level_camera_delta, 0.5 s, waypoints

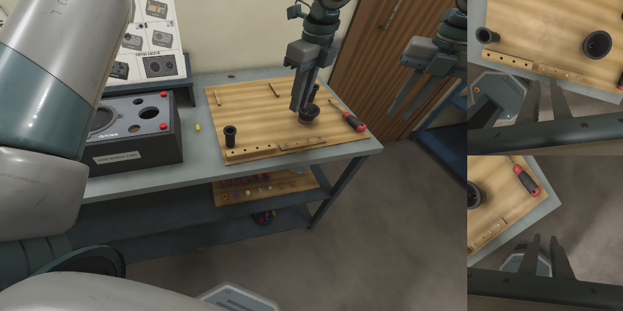R 430 343 435, 0 100 0, 86 0 -52, 20. L 173 342 465, 0 100 0, 80 0 60, 20. Base. Camera 1322, 0 77 64, 100 0 0

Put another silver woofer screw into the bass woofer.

R499500500500500500500 L497619498500497500500 B500500500
